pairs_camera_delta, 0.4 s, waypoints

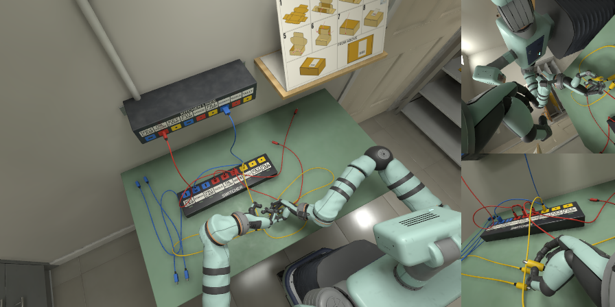R 160 244 913, -75 60 28, -26 -65 71, 3, tips 14 26 90, 17 45 92, 6 38 53. L 114 168 735, 37 -47 80, -91 -35 21, 13, tips 14 -21 91, 15 -57 92, 5 -37 63. Base. Camera 1806, -3 -47 -88

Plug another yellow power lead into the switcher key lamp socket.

R: position x=+8 y=-3 z=-15 rotation rx=-19.9 ry=+0.9 rz=+16.3 grip=-3 thumb thumb_x=+1 thumb_y=+6 thumb_z=-3 index index_x=+1 index_y=-8 index_z=-5 middle middle_x=+0 middle_y=+0 middle_z=+0 | L: position x=+0 y=+0 z=+0 rotation rx=+0.0 ry=-0.1 rz=+0.0 grip=+1 thumb thumb_x=+0 thumb_y=+0 thumb_z=+0 index index_x=+0 index_y=+0 index_z=+0 middle middle_x=+0 middle_y=+0 middle_z=+1 | base forward=+0 left=+0 turn_left=+0.0
